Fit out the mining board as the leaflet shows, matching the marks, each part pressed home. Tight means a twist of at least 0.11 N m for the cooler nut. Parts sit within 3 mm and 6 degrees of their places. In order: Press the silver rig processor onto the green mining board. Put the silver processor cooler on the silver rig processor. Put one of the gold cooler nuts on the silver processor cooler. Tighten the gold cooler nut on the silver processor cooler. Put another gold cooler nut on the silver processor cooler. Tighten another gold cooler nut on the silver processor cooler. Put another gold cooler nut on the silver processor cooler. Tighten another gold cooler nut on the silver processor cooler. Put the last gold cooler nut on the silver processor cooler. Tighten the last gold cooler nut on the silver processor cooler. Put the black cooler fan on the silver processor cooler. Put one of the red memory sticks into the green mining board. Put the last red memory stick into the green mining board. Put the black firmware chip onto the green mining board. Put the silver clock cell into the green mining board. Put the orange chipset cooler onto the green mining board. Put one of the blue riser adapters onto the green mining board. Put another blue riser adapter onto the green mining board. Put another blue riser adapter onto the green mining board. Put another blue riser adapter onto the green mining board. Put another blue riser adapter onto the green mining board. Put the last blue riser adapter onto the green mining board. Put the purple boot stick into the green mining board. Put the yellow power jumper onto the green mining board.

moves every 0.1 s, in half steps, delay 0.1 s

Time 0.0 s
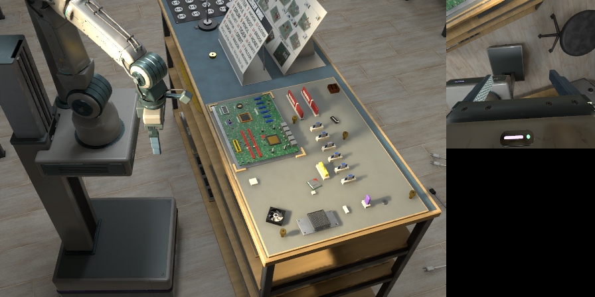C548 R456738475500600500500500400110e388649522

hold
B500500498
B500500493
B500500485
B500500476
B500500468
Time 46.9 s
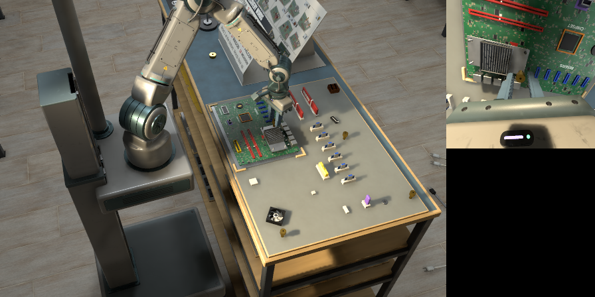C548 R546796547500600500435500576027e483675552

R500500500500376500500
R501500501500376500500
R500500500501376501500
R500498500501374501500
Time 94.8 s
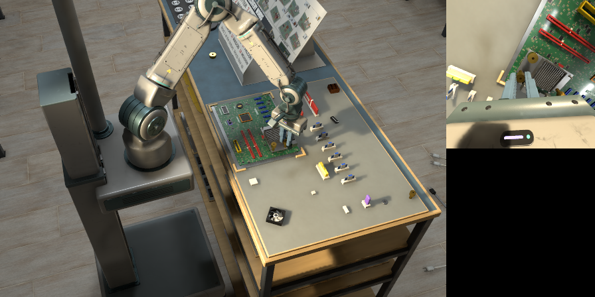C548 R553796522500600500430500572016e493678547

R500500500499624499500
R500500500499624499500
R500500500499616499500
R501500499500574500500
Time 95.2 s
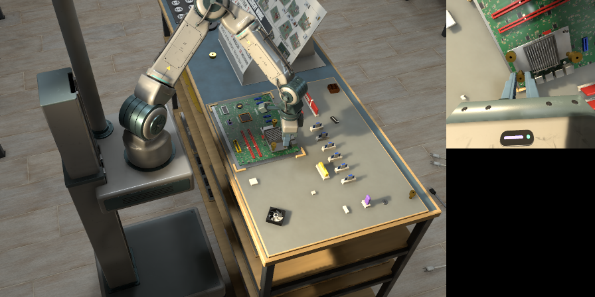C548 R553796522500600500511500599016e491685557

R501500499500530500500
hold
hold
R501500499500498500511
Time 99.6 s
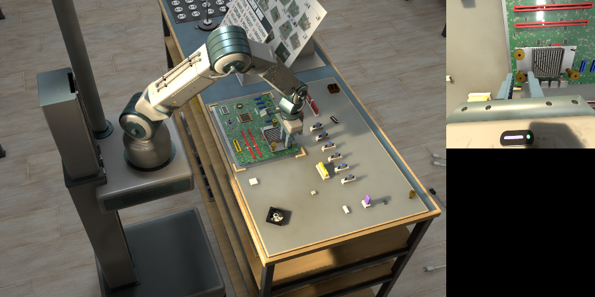C548 R554796522500600499464501593027e504673487

hold
hold
R500500500500500500473
hold
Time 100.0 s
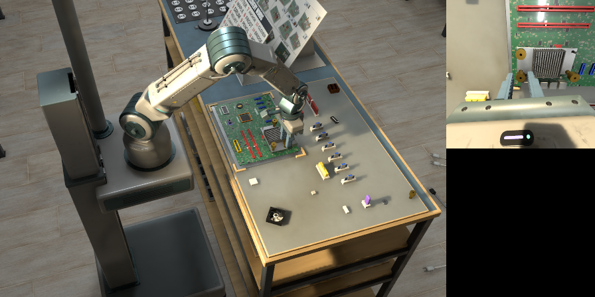C548 R554796522500600499462501592018e504673486

hold
hold
R500500500500506500500
R500500500501540499500
R500500500501578499500
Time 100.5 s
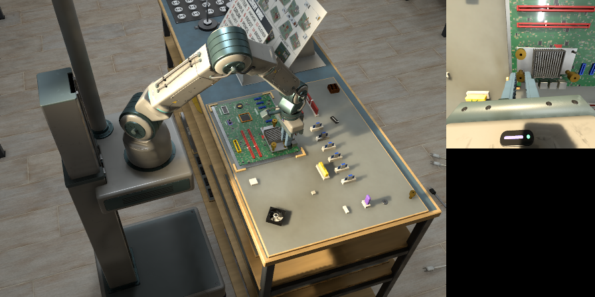C548 R554796522500600499466501594016e504673487

R500500500500604500500
R500500500500618500500
R500500500500624500500
R500500500500624500500
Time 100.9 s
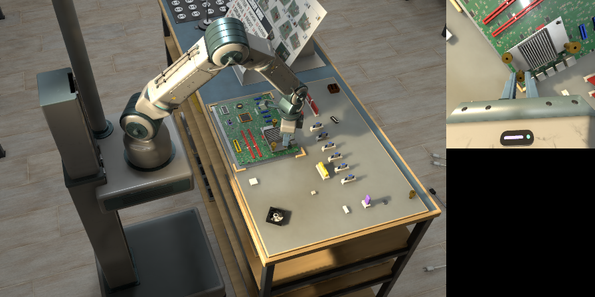C548 R554796522501600500529500596016e503671493

R500500500500624500500
R500500500500626500500
R500500500500626500500
R500500500500624500500
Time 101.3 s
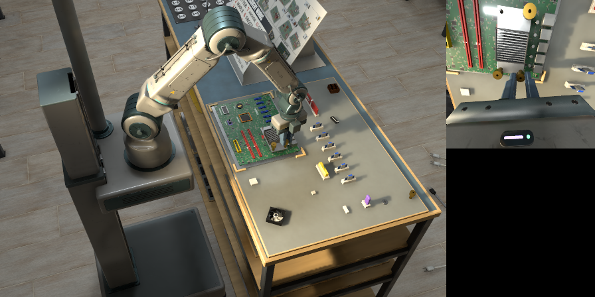C548 R554796522501600500593499538016e501669502

R500500500500624500500
R500500500500624503500
R500500500500626503500
R500500500500626500500
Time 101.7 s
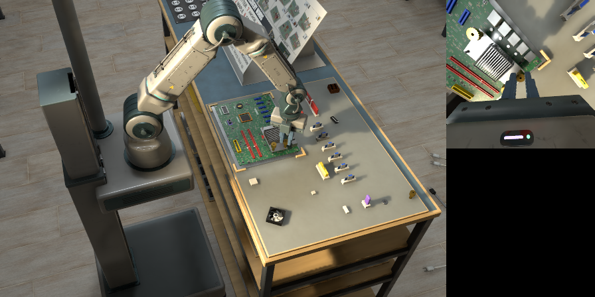C548 R554796522501600500588499452016e499669510

R500500500500624500500
R500500500500624500500
R500500500499624501500
R500500500499624501500
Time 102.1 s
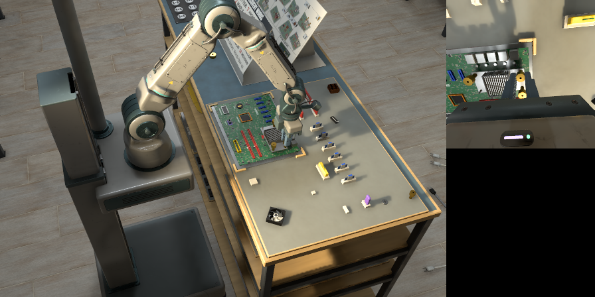C548 R554796522501600500518500402016e498669519

R500500500500626500500
R500500500500626500500
R500500500500624500500
R500500500499624501500e492516553
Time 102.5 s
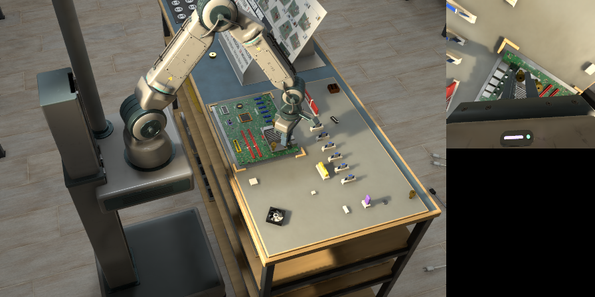C548 R554796522500600500435501424016e496670527

R499500499499624501500
R499500499497624500500
R499500499497626500500
R499500499499626501500
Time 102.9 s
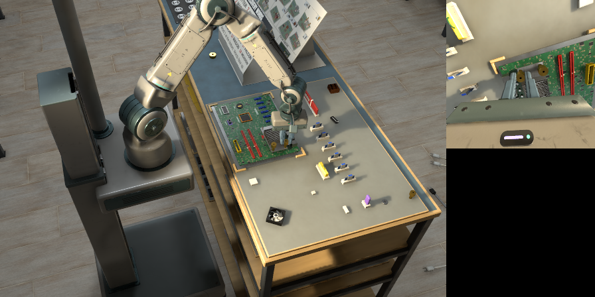C548 R554796522501600500401501513016e494675540

R499500499500624500500
R499500499500624500500
R499500499499626501500
R499500499499626501500
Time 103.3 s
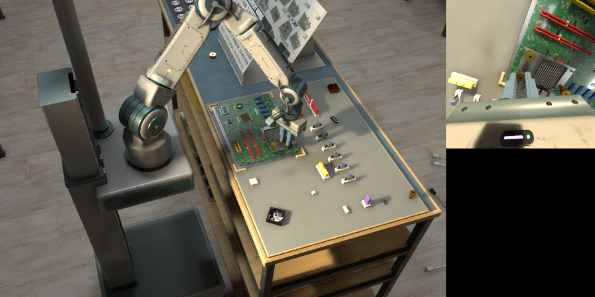C548 R554796522501600500448500585016e492680549

R499500499499624501500
R499500499499618501500e494538549
R499500499499586501500
R499500499499548501500
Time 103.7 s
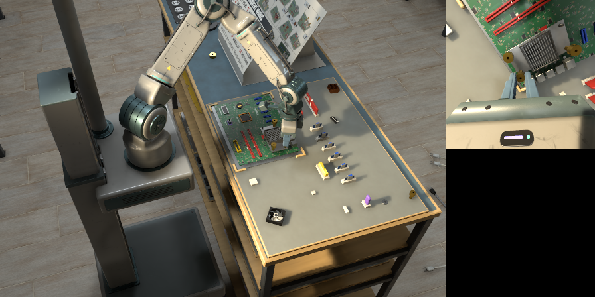C548 R554796522500600500530499595016e491686558

R499500499500518500500
hold
hold
R499500499500500500511
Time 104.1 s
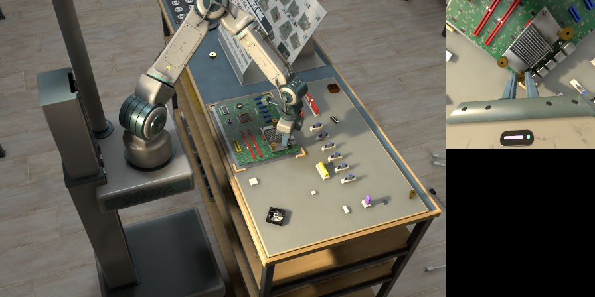C548 R554796522500600500542499591016e491687559

hold
R500500500500494500500
R500500500500460500500
R500500500500424500500
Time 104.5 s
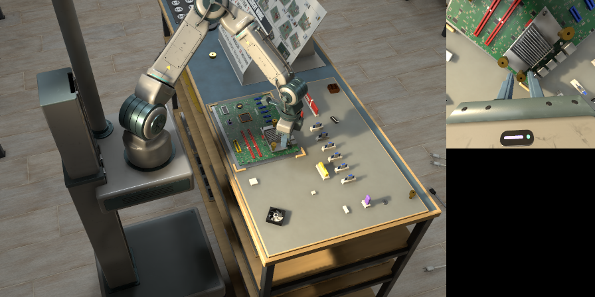C548 R553796522500600500541500591027e491687559

R500500500500396500500
R500500500500382500500
R500500500500376500500
R500500500501374499500
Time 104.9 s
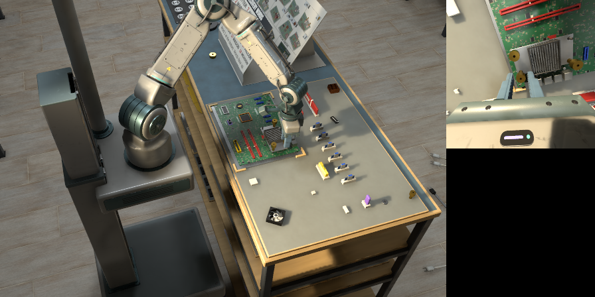C548 R553796522500600500476500597027e492681552

R500498500501374499500
R500498500500374500500
R500500500500376500500
R500500500500376500500e507484458
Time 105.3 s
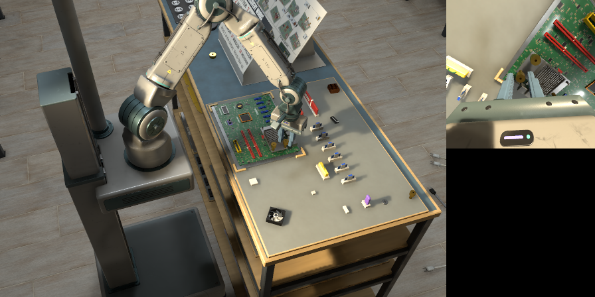C548 R553796522501600500409501542027e494675542

R500500500500376500500
R500500500500374500500
R500500500501374501500
R501500499501376501500
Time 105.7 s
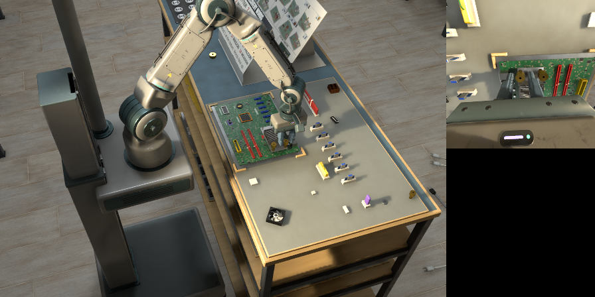C548 R553796522501600500410501456027e495672533

R500498500500376500500
R500498500500376500500
R500500500500374500500
R500500500500374500500
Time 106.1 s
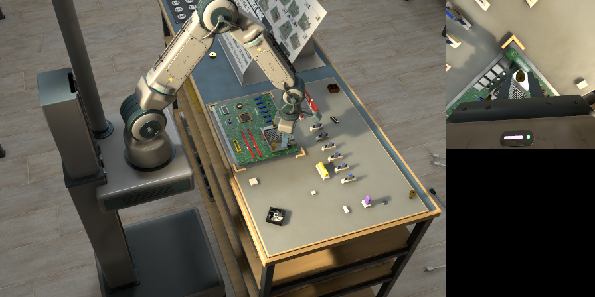C548 R554796522500600500477500403027e497670523

R500500500500376500500
R500500500501376501500
R500500500501376501500
R500500500501376499500
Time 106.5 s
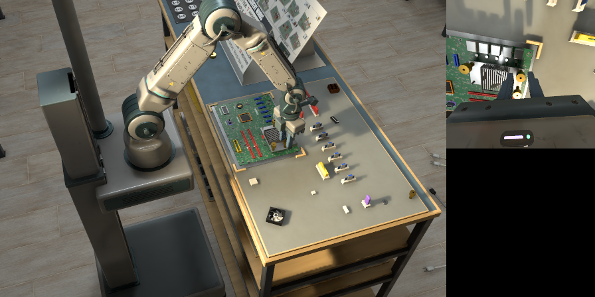C548 R554796522500600500562499421027e499669514

R500500500501376499500
R500500500500376500500e506502465
R500500500500374500500
R499500501500374500500
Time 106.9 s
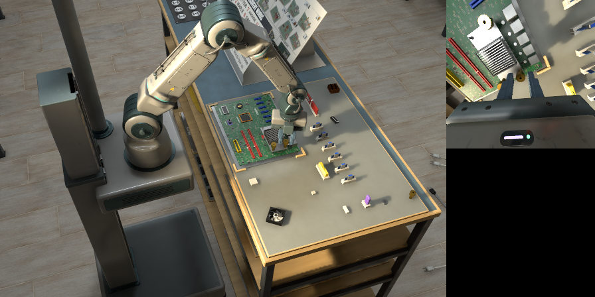C548 R554796522501600500600499498027e500669506

R499500499500376500500
R501500499500378500500
R500500500500388500500
R500500500501404499500
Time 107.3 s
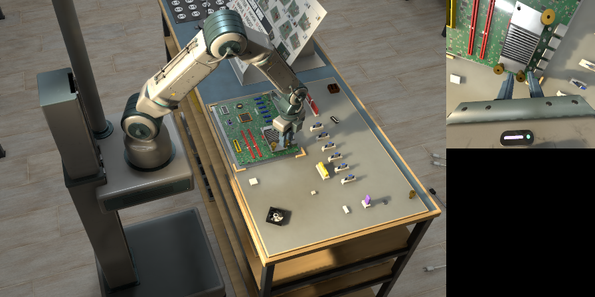C548 R554796522500600500565500576027e502670497

R500500500500442500500
R500500500500478500500
hold
hold
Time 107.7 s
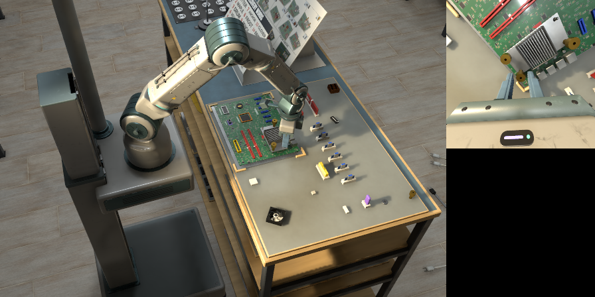C548 R554796522501600500525500597027e503672492

R499500499500500500473
R500500500
hold
hold
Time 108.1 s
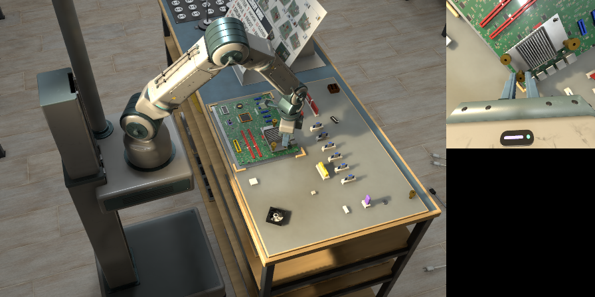C548 R554796522501600500524500597016e503671492

R500500500500508500500
R500500500500540500500
R500500500500576500500
R500500500500604500500
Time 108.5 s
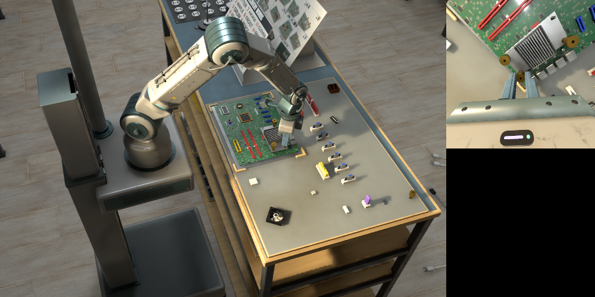C548 R554796522501600500535500594016e503671493

R500500500500618500500
R499500499500624500500
R499500499500626500500
R499500499500626500500
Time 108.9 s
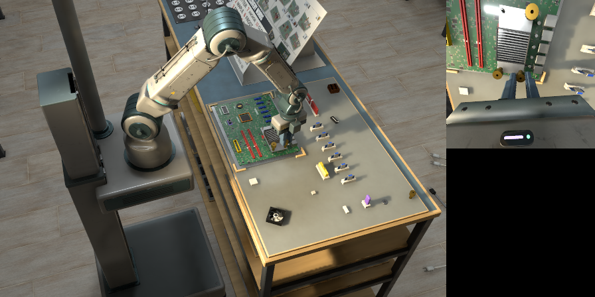C548 R554796522501600500591499541016e501670501

R499500499499624501500
R499500499499624501500
R499500499500624500500e491500549
R499500499500626500500
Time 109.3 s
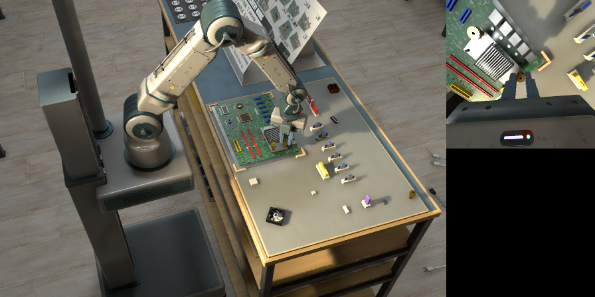C548 R554796522501600500589499455016e499669510

R499500499499626501500
R499500499499624501500
R499500499500624500500
R499500499500624500500
